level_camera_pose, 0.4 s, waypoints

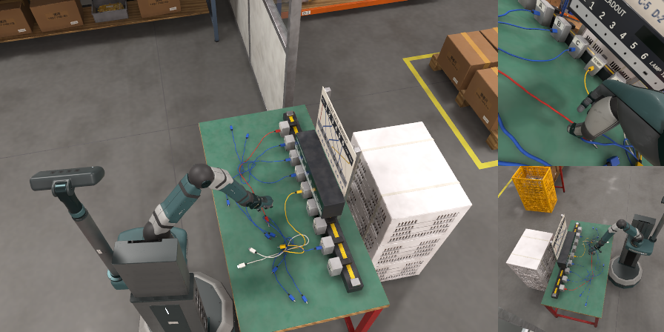R 39 1828 1112, -5 100 6, 92 2 38, 17, tips 15 25 125, 15 69 125, 6 44 74. Base. Camera 1874, -2 80 60, 100 2 0
R510957528495600506592502538017t500500500i500500500m500500500 B500500500

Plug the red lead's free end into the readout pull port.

R509964529495600507592502538017
